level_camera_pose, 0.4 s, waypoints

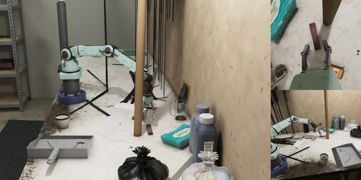R 62 633 1508, 3 85 -53, -100 0 -7, 42. Camera 686, 0 31 95, 100 0 0
R516658627503585447400500493042

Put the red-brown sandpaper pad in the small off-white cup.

R516667628503585447400500494042
